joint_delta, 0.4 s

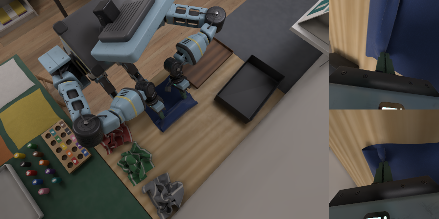R joints 139 18 -111 123 -116 77 22, 475 -42 29, 50 0 -86, -86 3 -50, 2. L joints 128 39 -102 131 57 -81 5, 478 128 27, 49 -3 -87, -87 3 -49, 2. Torso joints 307. Base. Camera 701 -241 1004, -23 23 -94, 70 71 0

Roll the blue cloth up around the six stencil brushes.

R499500500500498500501513 L499499500500499500501513
